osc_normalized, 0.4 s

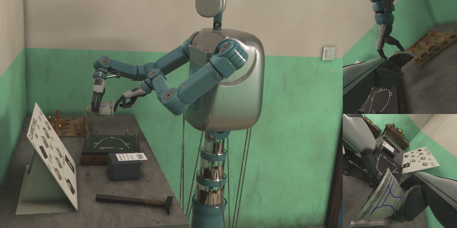R 538 -161 1006, 2 0 -100, 29 96 0, 62, tips 3 12 123, 20 88 126, 2 90 126. L 405 -141 988, 17 -5 -98, -98 -5 -17, 0, tips 33 -78 95, 28 -104 123, 5 -40 64. Base. Camera 661 1883 1535, -22 -94 -26, -98 21 6

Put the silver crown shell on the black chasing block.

[-0.007, 0.051, 0.000, 0.002, 0.000, -0.100, 0.01, 0.000, 0.000, 0.000, 0.000, 0.000, 0.000, 0.000, 0.000, 0.000, -0.008, 0.091, -0.004, 0.002, 0.002, -0.095, 1.00, 0.000, 0.000, 0.000, 0.000, 0.000, 0.000, 0.000, 0.000, 0.000, 0.000, 0.000, 0.000]
